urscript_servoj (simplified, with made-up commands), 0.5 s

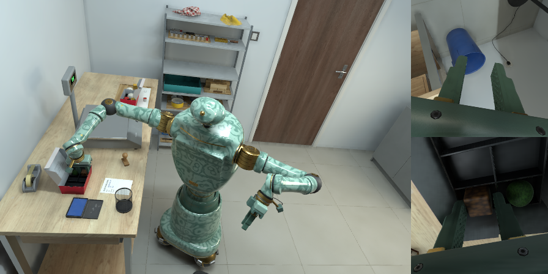R joints -50 107 45 87 -113 101 -53, 443 -525 37, -21 -4 -98, 51 -86 -7, 34. L joints 115 95 -76 133 -111 92 -68, 432 358 233, 51 -21 -83, 85 22 47, 31. Torso joints 219. Base. Camera 1162 383 1157, -75 -27 -60, -44 88 15
right: servoj([-0.8647, 1.8644, 0.7850, 1.5247, -1.9665, 1.7628, -0.9176])
right: rq_move(177)
left: servoj([2.0145, 1.6633, -1.3279, 2.3225, -1.9302, 1.6085, -1.1802])
left: rq_move(183)
set_torso([0.219])
set_base([0.000, 0.000, 0.0000])

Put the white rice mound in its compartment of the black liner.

right: servoj([-0.8311, 1.8601, 0.7779, 1.5318, -1.9792, 1.7966, -0.9323])
right: rq_move(172)
set_base([0.000, 0.000, 0.0001])
